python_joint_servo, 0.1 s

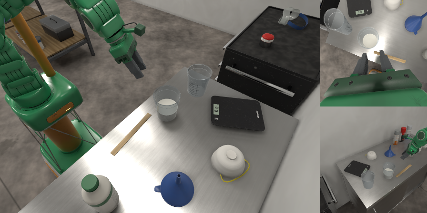R joints 17 -2 -33 21 82 26 138, 610 255 1157, 39 20 -90, 52 -86 3, 36. Camera 996 -89 1575, -42 48 -77, 77 63 -2
arm.servo_j([0.290, -0.038, -0.570, 0.361, 1.432, 0.458, 2.413])
arm.gripper.move(0.036)

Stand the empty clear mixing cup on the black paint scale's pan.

arm.servo_j([0.203, -0.021, -0.582, 0.366, 1.510, 0.423, 2.375])
